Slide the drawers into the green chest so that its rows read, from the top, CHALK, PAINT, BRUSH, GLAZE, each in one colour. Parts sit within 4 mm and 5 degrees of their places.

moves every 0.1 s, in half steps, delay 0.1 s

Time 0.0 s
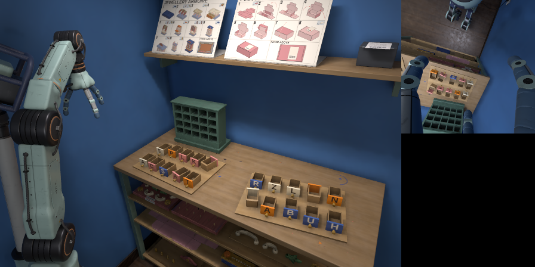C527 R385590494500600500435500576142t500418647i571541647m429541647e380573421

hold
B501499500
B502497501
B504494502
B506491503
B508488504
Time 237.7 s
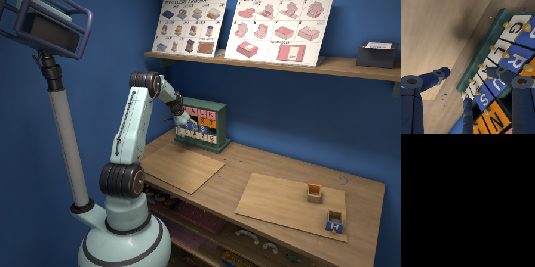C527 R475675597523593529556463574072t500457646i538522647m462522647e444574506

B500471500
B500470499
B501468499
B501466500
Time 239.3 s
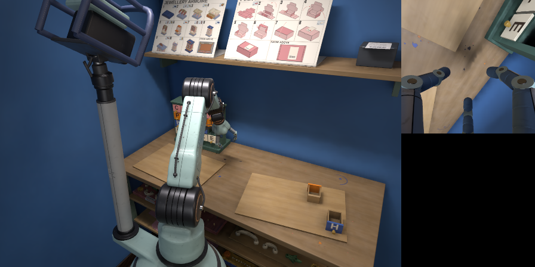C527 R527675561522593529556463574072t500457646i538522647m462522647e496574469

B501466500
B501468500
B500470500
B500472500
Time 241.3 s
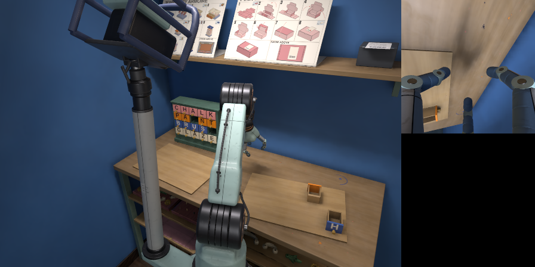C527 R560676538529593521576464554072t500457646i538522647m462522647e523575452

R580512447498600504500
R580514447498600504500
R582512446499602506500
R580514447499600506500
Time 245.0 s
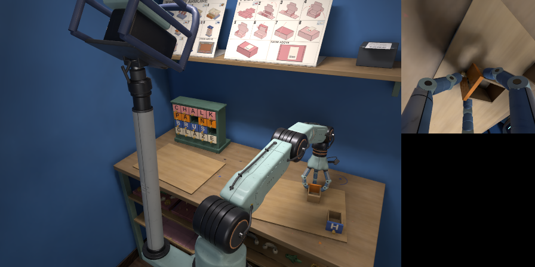C527 R620703495490597478462476411047t500482647i533519647m467518647e567618450

Rt500502497i487493497m513493497
Rt500506494i480489493m520489493
Rt500511493i477488491m523489491
Rt500508495
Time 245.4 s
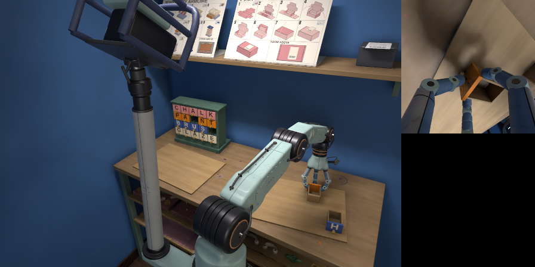C527 R619703495490597478462476411037t500489643i531513646m469513646e567618450

Rt500504498
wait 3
Ri478494492
R502500499
hold
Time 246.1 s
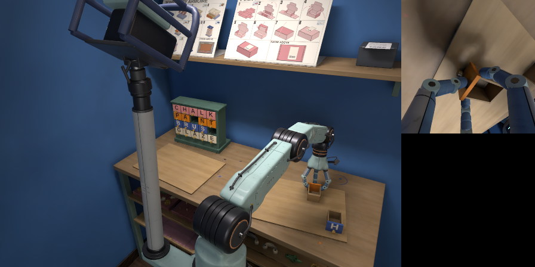C527 R620703495490597478462476411035t500490642i531512646m469512646e567618450

hold
Ri477494492
hold
R500498500
R500486500
R500468500
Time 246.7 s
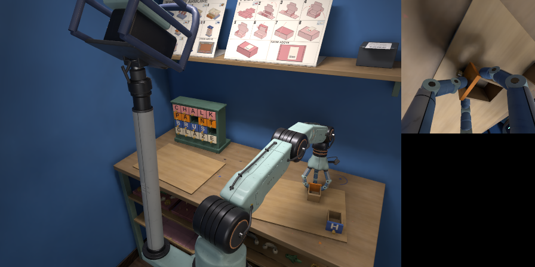C527 R620702495490597478462476411035t500490642i531512646m469512646e567618450

R493440500
R484420499i477495492
R469418498
R458434496
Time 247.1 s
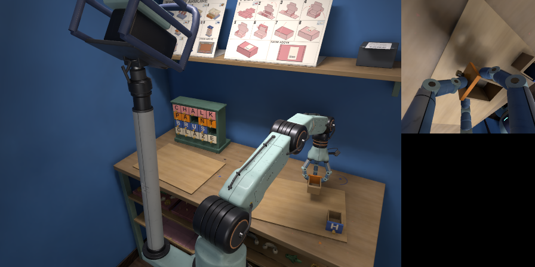C527 R616687495490597478462476411035t500490642i531512646m469512646e564605448

R463456497
R474476499m523495492
R487490499
hold
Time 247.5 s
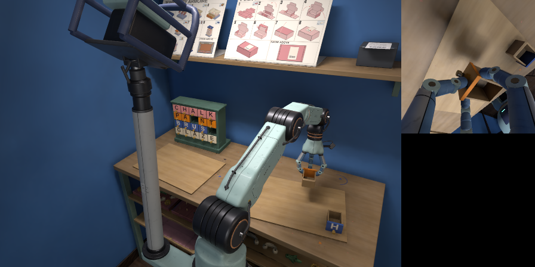C527 R610680494490597478462476411035t500490642i531513646m469512646e560596447

hold
hold
B500501500
B500504500
B500507500
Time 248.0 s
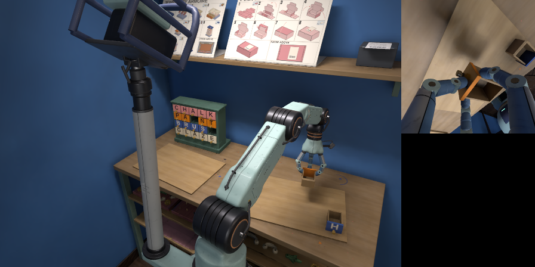C527 R610680495490597478462476411035t500490642i531513646m469512646e559596447

B500511500
B500515500
B500519500
B500523500
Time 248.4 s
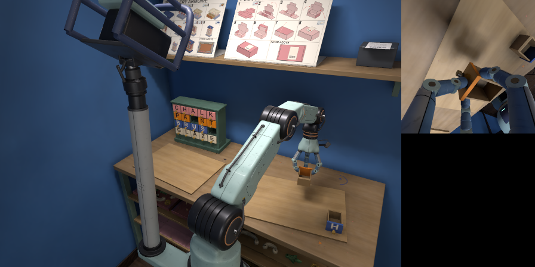C527 R605680498490597478462476411035t500490642i531513646m469512646e554596451

B500526500
B499529500
B499531500
Rm523496492 B500533500
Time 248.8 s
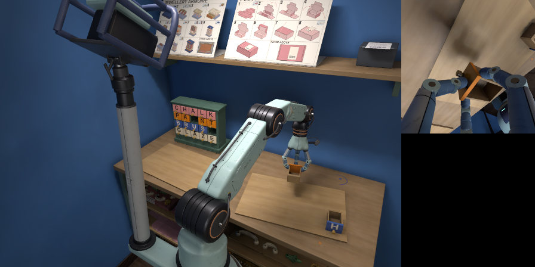C527 R595680505490597478462476411035t500490642i531513646m469512646e544596458

Ri476495492 B500535500
Rt500503499 B500537500
B500538500
Rm524495492 B499538500
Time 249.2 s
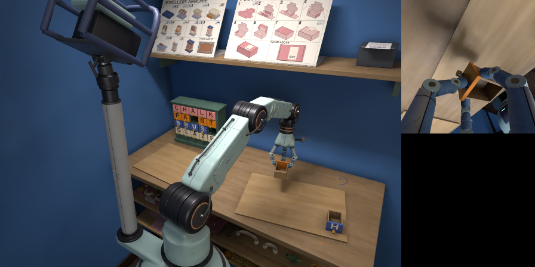C527 R582680515490597478462476411035t500490642i531513646m469512646e531596467

B499538500
B500538500
Rm524496492 B500538500
B500537500
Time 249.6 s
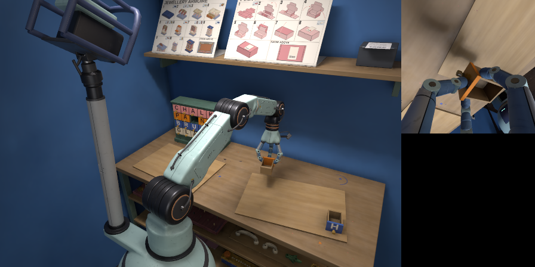C527 R568680524490597478462476411035t500490642i531513646m469512646e518596477

Ri476496492 B500535500
B499534500
B499532500
B500529500
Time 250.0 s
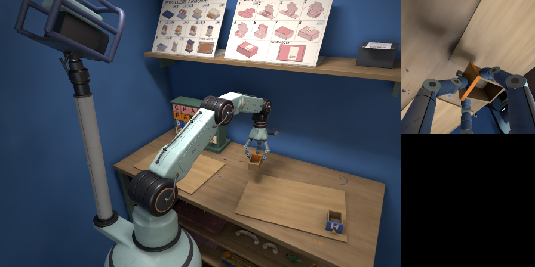C527 R556680533490597478462476411035t500490642i531513646m469512646e506596485

B500526500
B500523500
B500519500
B500516500
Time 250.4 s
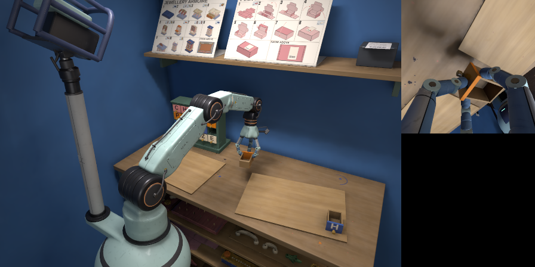C527 R548680539490597478462476411035t500490642i531513646m469512646e497596491

B500513500
B500509500
B500505500
hold
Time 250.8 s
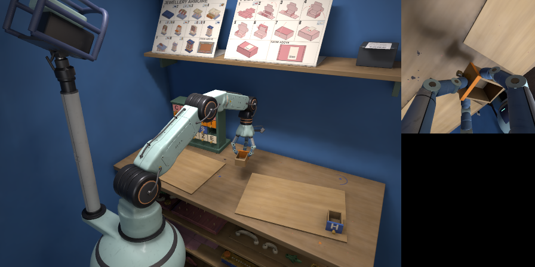C527 R544680541490597478462476411035t500490642i531513646m469512646e494596494

hold
hold
hold
Rm524496492
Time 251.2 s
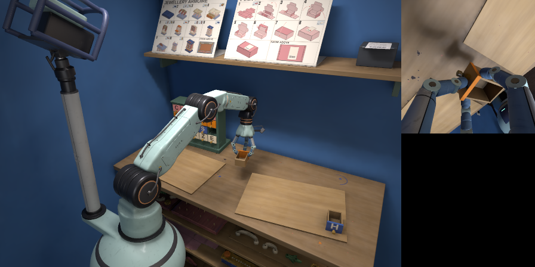C527 R544680541490597478462476411035t500490642i531513646m469512646e494596494

hold
hold
R484496509500484500500
R464492521500466500500
R435486537500440500500
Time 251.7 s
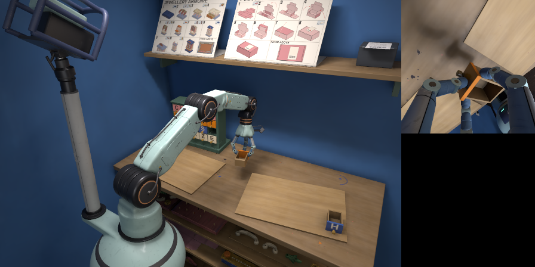C527 R542680543492597477469476408035t500490642i531513646m469512646e491594495

R414482548500416500500
R403478553500404500500
R403478553500404500500t500502499
R404478552500404500500
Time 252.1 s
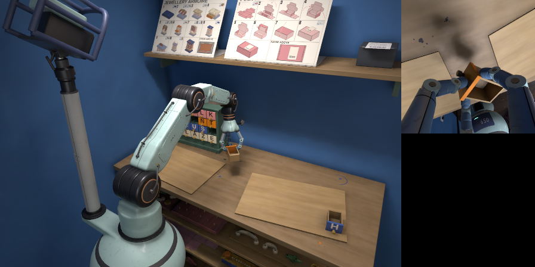C527 R524676553507597477528476407035t500490642i531513646m469512646e476584498

R404480552500404500500
R405480549500404500500
R403478551500404500500
R406478551500406500500
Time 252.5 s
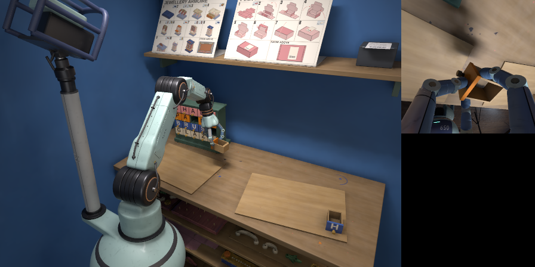C527 R504672564521597487583476450035t500490642i531513646m469512646e462576498

R406480551500404500500
R409480551500404500500i475496492
R410480553500404500500
R411478557500404500500
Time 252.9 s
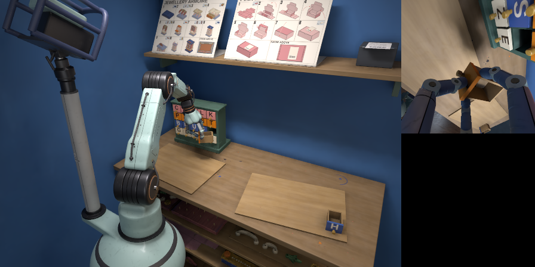C527 R484667576525597504595475517035t500490642i531513646m469512646e452571496

R417480563500406500500m524497492
R435482570500414500500
R457486571500428500500
R485492558500456500500
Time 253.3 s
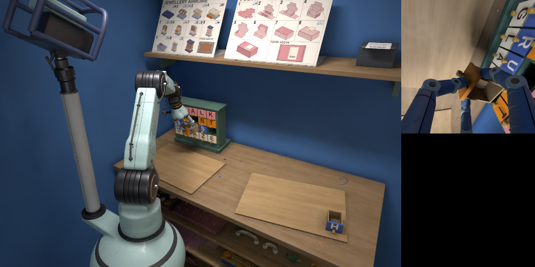C527 R468663591517597518564475573035t500490642i531513646m469512646e448574500

R508498539500482500500
R511500519
R506500505501500502500
hold
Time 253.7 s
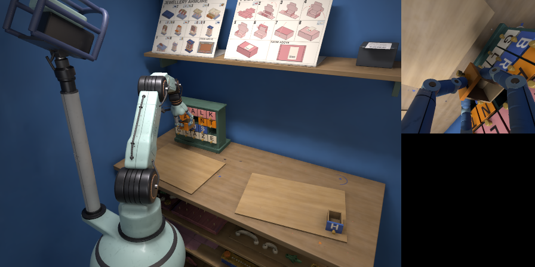C527 R468663598514597520553476581035t500490642i531513646m469512646e449578503

hold
R504500502503502498500
R508498504
R513498515
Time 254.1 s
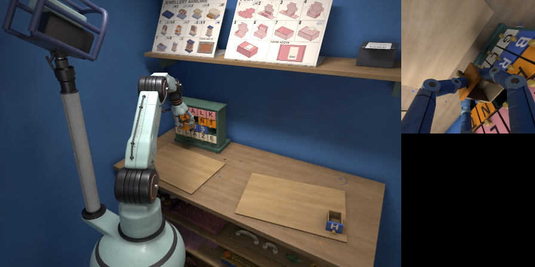C527 R469663598515597521554474580035t500490642i531513646m469512646e449577503

R520500528
R522502531502500499500
R521502529t500501499
R517500527
